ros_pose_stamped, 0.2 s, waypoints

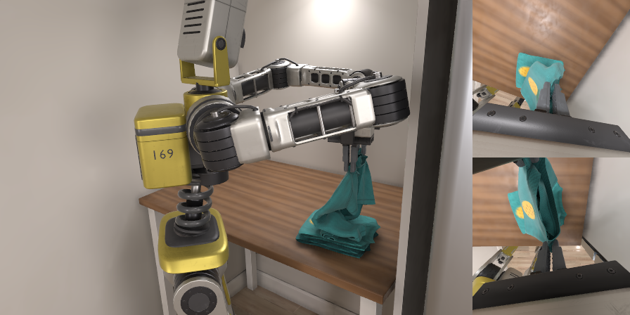R 418 30 1058, 2 1 -100, 79 -62 0, 6. L 499 134 1065, 1 0 -100, 79 -61 1, 7. Base. Camera -19 -893 1424, 13 94 -31, 99 -15 -6
right_pose: {position: {x: 0.4179, y: 0.0296, z: 1.0582}, orientation: {x: -0.899, y: -0.438, z: -0.010, w: 0.003}}
right_gripper: {position: 0.0061}
left_pose: {position: {x: 0.4993, y: 0.1345, z: 1.0652}, orientation: {x: 0.898, y: 0.440, z: 0.004, w: 0.002}}
left_gripper: {position: 0.0071}
base: {forward: 0.0000, left: 0.0000, turn_left: 0.000}

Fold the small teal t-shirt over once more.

right_pose: {position: {x: 0.4212, y: 0.0269, z: 1.0757}, orientation: {x: -0.899, y: -0.438, z: -0.014, w: -0.006}}
right_gripper: {position: 0.0048}
left_pose: {position: {x: 0.5021, y: 0.1313, z: 1.0827}, orientation: {x: 0.898, y: 0.440, z: 0.017, w: 0.003}}
left_gripper: {position: 0.0073}
base: {forward: 0.0000, left: 0.0001, turn_left: 0.000}
